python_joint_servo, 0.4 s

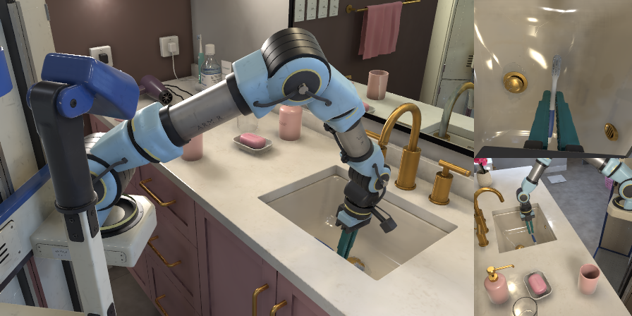R joints 85 56 24 96 -24 40 -96, 374 -618 822, 3 14 -99, -72 69 7, 9. Torso joints 720. Camera -497 -503 1531, 88 15 -46, 16 -99 -1
arm.servo_j([1.490, 0.976, 0.420, 1.684, -0.422, 0.695, -1.674])
arm.gripper.move(0.009)
torso.move(0.720)

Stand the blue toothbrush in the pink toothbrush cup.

arm.servo_j([1.413, 0.751, 0.429, 1.812, -0.460, 0.755, -1.639])
arm.gripper.move(0.000)
